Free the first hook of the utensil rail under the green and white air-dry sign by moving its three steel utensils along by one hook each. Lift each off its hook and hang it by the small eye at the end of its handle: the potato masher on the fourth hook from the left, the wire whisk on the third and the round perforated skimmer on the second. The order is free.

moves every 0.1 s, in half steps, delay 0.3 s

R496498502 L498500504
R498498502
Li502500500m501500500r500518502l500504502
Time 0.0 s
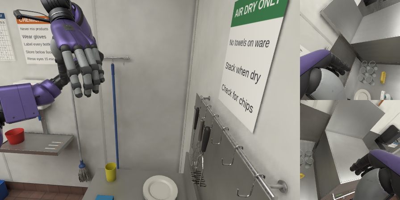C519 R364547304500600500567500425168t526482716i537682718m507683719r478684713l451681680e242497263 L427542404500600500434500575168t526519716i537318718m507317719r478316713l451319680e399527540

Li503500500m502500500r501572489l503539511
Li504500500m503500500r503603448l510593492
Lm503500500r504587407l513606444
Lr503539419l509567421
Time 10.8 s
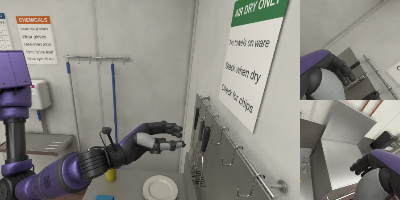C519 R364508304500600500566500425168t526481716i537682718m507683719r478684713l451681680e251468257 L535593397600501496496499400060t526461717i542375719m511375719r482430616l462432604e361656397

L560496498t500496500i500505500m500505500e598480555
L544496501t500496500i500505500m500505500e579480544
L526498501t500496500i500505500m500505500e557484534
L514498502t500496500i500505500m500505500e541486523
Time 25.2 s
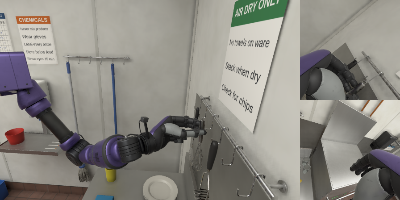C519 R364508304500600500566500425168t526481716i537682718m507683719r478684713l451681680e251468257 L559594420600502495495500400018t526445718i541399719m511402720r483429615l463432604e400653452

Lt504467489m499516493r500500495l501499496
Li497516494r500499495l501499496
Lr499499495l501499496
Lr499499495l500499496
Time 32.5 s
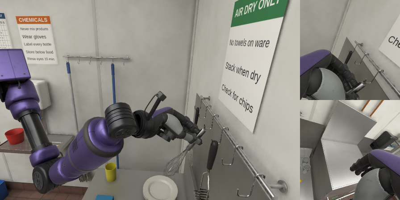C519 R364508304500600500567500425168t526481716i537682718m507683719r478684713l451681680e251468257 L549591396588547497496501400014t526441717i542401719m512401719r482425598l461427589e397638397

L516516504497502468500e520522585
L518512505497502470500e516514562
L516510504499504474500e511506536
L512506502499504480500t506467488m498516492
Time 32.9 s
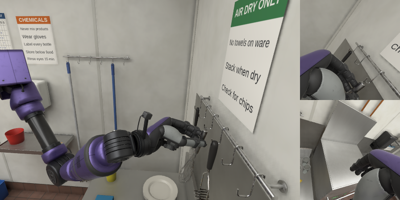C519 R364508304500600500566500425168t526481716i537682718m507683719r478684713l451681680e251468257 L553593395598521497497500400014t526441717i542401719m512401719r482425598l461427589e397649418

L506504502498502486500
L502504504
L500502504500500498500
hold
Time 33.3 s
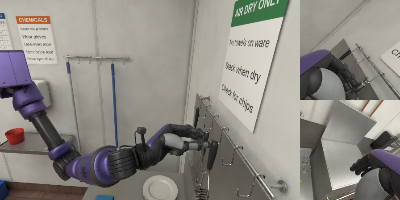C519 R364508304500600500566500425168t526481716i537682718m507683719r478684713l451681680e251468257 L557594395600504495495500400014t526441717i542400719m511402719r482425598l461427589e396652426

hold
L498502504t504475492i497512496m499512495
L496502504t501492498i499504499m500504498
L494504504t500501500i500499500m500499500l500500501
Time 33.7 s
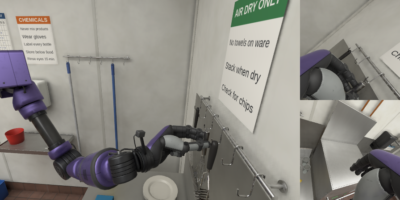C519 R364508304500600500566500425168t526481716i537682718m507683719r478684713l451681680e251468257 L557594395600503495495500400014t527441717i542400719m511402719r482425598l461427589e396652427

L494504506t500502500i500498500m500498500l500500501
L490502506t499503500i500497500m500497500l501500500
L482498503t499503500i500496500m500496500l501500500
L464496505t499511500i500487500m500485500r501504505l501503506
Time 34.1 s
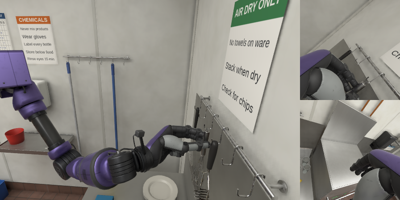C519 R364508304500600500566500425168t526481716i537682718m507683719r478684713l451681680e251468257 L556595395600503495495500400018t527443718i542398719m511400719r482425598l461427589e396652427

L448496510t500514500i500482500m500481500r500502505l500501506
L435494532500500498500t500510500r500503511l502504510
L436494556r500502509l501500506e473522533
L460494585r500500507l501500505e485518550
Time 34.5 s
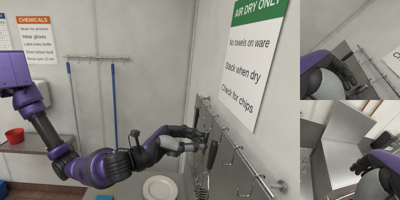C519 R364508304500600500566500425168t526481716i537682718m507683719r478684713l451681680e251468257 L549595396600504495495500400041t526453718i542386719m511386719r483428602l461429594e391655428

L487496602r500500504l501500503e496512554
L505498608500498496500r500500504e502506556
L509498608500498496500l501501502e506502554
L511498606r500501502l501501502e509498550
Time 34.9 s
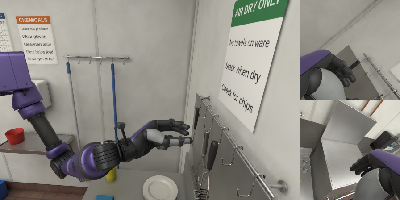C519 R364508304500600500567500425168t526481716i537682718m507683719r478684713l451681680e251468257 L540594411600503494494500400053t526458718i542379719m511379719r483428612l462430601e384661441

L515498604498496498500r500501501e513496544
L521500593498496498500
L524502577
L520504553500496500500
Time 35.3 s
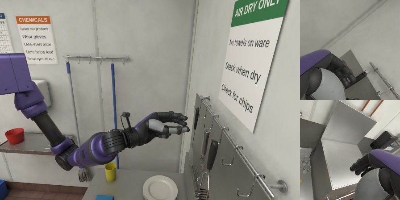C519 R364508304500600500567500425168t526481716i537682718m507683719r478684713l451681680e251468257 L543594433600501493493500400053t526458718i542379719m511379719r483430615l463431604e383663457

L515502534
L505498518
hold
L498500504
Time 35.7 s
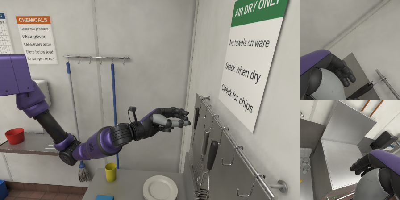C519 R364508304500600500566500425168t526481716i537682718m507683719r478684713l451681680e251468257 L548594445600500493493500400053t526458718i542379719m511379719r483430615l463432604e383662464

hold
hold
hold
L498498502
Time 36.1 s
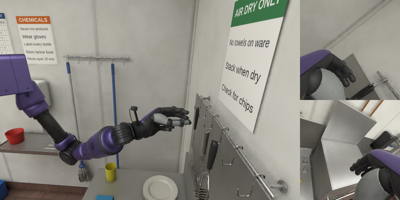C519 R364508304500600500566500425168t526481716i537682718m507683719r478684713l451681680e251468257 L548594446600500494494500400053t526458718i542379719m511379719r483430615l463432604e383662463

L498498500
Le518492489
hold
hold
hold
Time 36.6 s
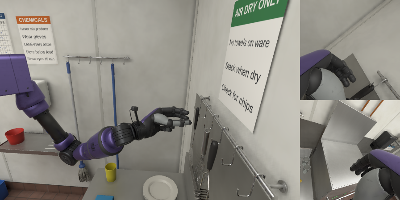C519 R364508304500600500566500425168t526481716i537682718m507683719r478684713l451681680e251468257 L548594445600500494494500400053t526458718i542379719m511379719r483430615l463432604e384662463

L520498499500494502500t500495500i500504500m500504500
L544496493500490504500
L552496494500492504500t500495500i500504500m500504500
L542500497t500496500i500505500m500504500
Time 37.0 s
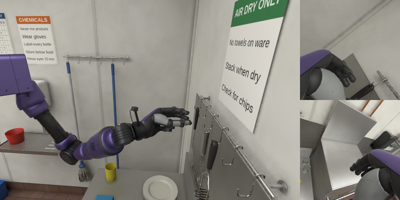C519 R364508304500600500566500425168t526481716i537682718m507683719r478684713l451681680e251468257 L549595446600501495495500400053t526458718i542379719m511379719r483430615l463432604e386661462

L524500503t500496500m500504500
L508496506t500496500i500505500m500504500
L500496506t500496500i500505500m500504500
Lt500496500i500505500m500504500
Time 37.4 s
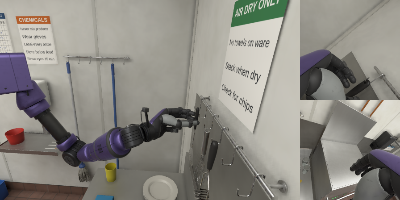C519 R365508304500600500566500425168t526481716i537682718m507683719r478684713l451681680e251468257 L559595444600502500500500400040t527451718i542385719m511385719r483430615l463432604e393657456

Lt499496500i500505500m500504500
Lt499496500i500505500m500504500
Lt500496500i500505500m500504500
Lt500496500i500505500m500504500
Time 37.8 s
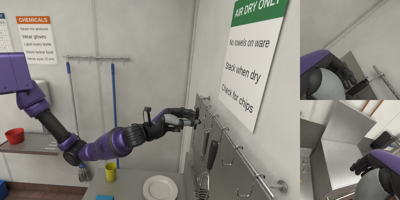C519 R364508304500600500566500425168t526481716i537682718m507683719r478684713l451681680e251468257 L560594445600502499499500400030t527446718i542391719m511390719r483430615l463432604e394657456

Lt500499500i500501500m500504500
Lt500501500m500504500
Lm500505500
Lt501487496i499507498m500503498r500499498l500500499
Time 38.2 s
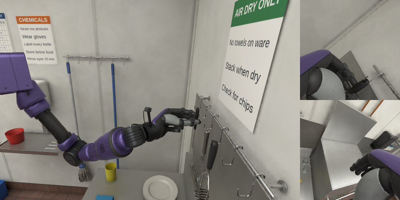C519 R364508304500600500566500425168t526481716i537682718m507683719r478684713l451681680e251468257 L560594445600503499499500400022t526443718i542396720m511395719r483430615l463432604e394657456

Lt502473492i498513496m500508496r500500495l501499496
Lt503464488i497517495m500512494r500500495
Lm499513494r500500495l501499496
Li497517494m499514493r500500495l501499496
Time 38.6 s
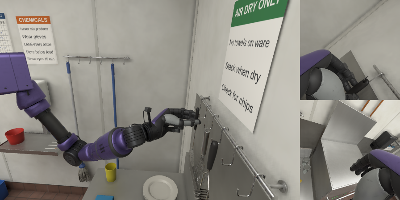C519 R364508304500600500566500425168t526481716i537682718m507683719r478684713l451681680e251468257 L560595445600503499499500400019t526442717i542396719m511398719r483429614l463432603e394657456

L496496504500500502500r500499495l501499496
L492494504500502508500t505468489r500499495l501499496
L488490506502502514500m499514494r499499495l500499496e523486483
L482486505501502522500e529482479
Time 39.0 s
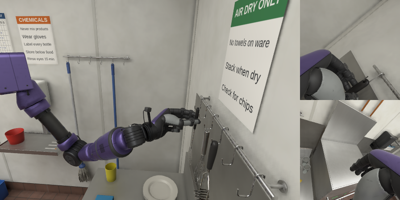C519 R364508304500600500566500425168t526481716i537682718m507683719r478684713l451681680e251468257 L560595445600503499499500400017t525440717i542397720m511397718r483430608l463430597e394657456

L480482505501502528500i496516494r499499495l500499496
L480480505501502532500
L482478503503504536500r500498497l500499497
L482478503503504538500
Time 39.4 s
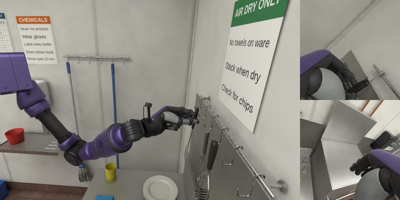C519 R364508304500600500566500425168t526481716i537682718m507683719r478684713l451681680e251468257 L557594445599515498498500400017t525440717i542397719m511397719r483429602l462429593e396655455

L484478506501502538500r499497499l500499499
L486476506501502536500e571440454
L488474506501502538500r499497499e575432458
L490474506503500538500e574426448
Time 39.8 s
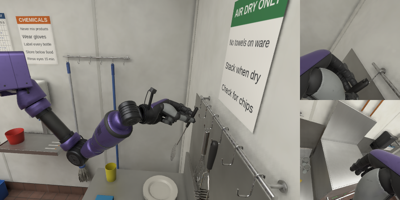C519 R364508304500600500566500425168t526481716i537682718m507683719r478684713l451681680e251468257 L553592445591541496495501400017t525440717i541397719m511397719r483427599l462427589e406648448

L492474504503500538500e564422424
L492474502503500538500e557420410
L494474502503500538500e553414409
L494472502503500536500e550410415
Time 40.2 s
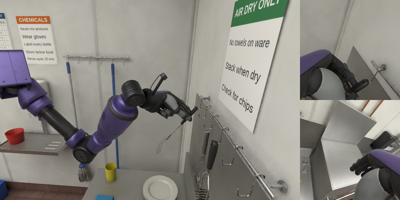C519 R364508304500600500566500425168t526481716i537682718m507683719r478684713l451681680e251468257 L550589446577564496494500400017t525440717i541397719m511397719r482425598l461427589e420635439

L496472504503500536500e546406421
L498474504503500536500e542402429
L500472502503500534500e536402437
L500474502503500532500e530402437
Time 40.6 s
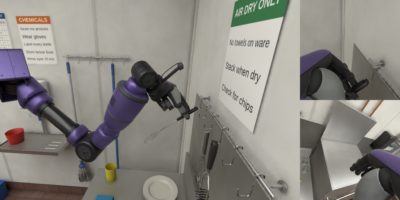C519 R364508304500600500566500425168t526481716i537682718m507683719r478684713l451681680e251468257 L547585446555583496494499400017t525440717i541397719m511397719r482424598l461427589e431617424

L500476502503500528500e520408437
L500476500503500522500e514416444
L498476500504500516500e509430454
L498474502502500510500e505442464
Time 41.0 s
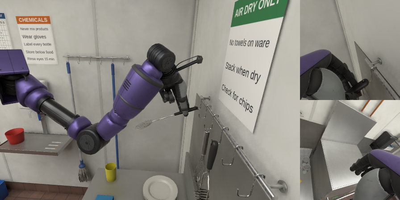C519 R364508304500600500566500425168t526481716i537682718m507683719r478684713l451681680e251468257 L546581446530595497494499400017t525440717i541397719m511397719r482424598l461427589e438597413

L498472504502500504500e503454472
L496470504e499464472
L494474498e495470468
L494478488e491472464
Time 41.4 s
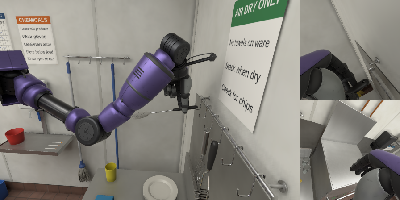C519 R364508304500600500566500425168t526481716i537682718m507683719r478684713l451681680e251468257 L546576446517598498495499400017t525440717i541397719m511397719r482424598l461427589e441584407

L495484468e483468449
L494490446e472458427
L492494428502500500500e462452415
L490494420e460452419
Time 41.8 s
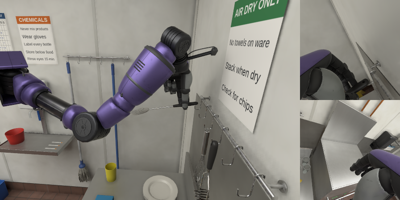C519 R364508304500600500566500425168t526481716i537682718m507683719r478684713l451681680e251468257 L545572444518598498495499400017t525440717i541397719m511397719r482424598l461427589e439580400

L492500428e470464441
L494504444e483482469
L495506466e492492488
L497506482e498488494
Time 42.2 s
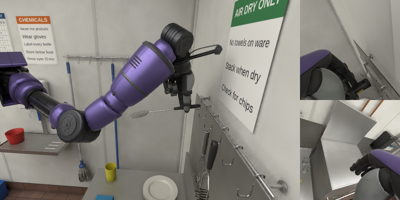C519 R364508304500600500566500425168t526481716i537682718m507683719r478684713l451681680e251468257 L544571429518598498494499400017t525440717i541397719m511397719r482424598l461427589e431572385

L498504494
Lt506468489r500500499
hold
hold
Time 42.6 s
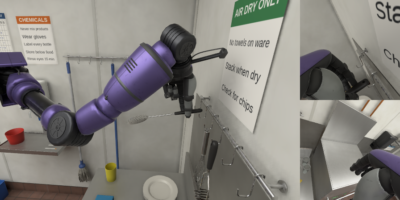C519 R364508304500600500566500425168t526481716i537682718m507683719r478684713l451681680e251468257 L544573421518598500495501400017t525440717i541397719m511397719r482424598l461427589e429573382

hold
hold
hold
L496496504
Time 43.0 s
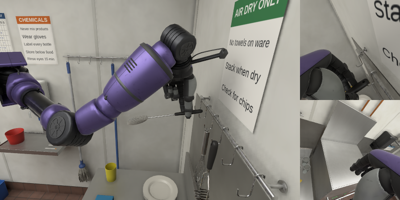C519 R364508304500600500566500425168t526481716i537682718m507683719r478684713l451681680e251468257 L544573421518598499494500400017t525440717i541397719m511397719r482425598l461427589e429573382

hold
L496496504
hold
hold
L496502500
